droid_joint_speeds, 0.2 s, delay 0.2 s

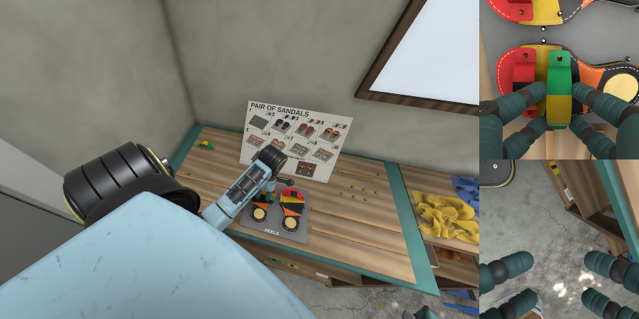R joints -15 73 -18 128 47 -69 46, 342 -314 960, 18 0 -98, 98 -1 18, 38, tips 19 -27 111, 19 27 111, -19 27 111, -19 -26 111. L joints -1 -5 -2 109 -5 -108 30, 390 206 934, -1 1 -100, -87 -50 0, 19, tips 18 18 130, 19 -18 131, -19 -18 131, -19 17 131. Torso joints 873. Base. Head 46 53. Camera 104 51 1564, 42 43 -80, 71 -70 0

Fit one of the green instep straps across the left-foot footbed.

[0.00, 0.00, 0.00, 0.00, 0.00, 0.00, 0.00, 0.66, 0.000, 0.000, 0.000, 0.000, 0.000, 0.000, 0.000, 0.000, 0.000, 0.000, 0.000, 0.000, -0.01, 0.00, 0.00, -0.07, 0.00, 0.08, 0.00, 0.86, 0.000, 0.000, 0.000, 0.000, 0.000, 0.000, 0.000, 0.000, 0.000, 0.000, 0.000, 0.000, 0.000, 0.000, 0.000, 0.00, 0.00, 0.00]
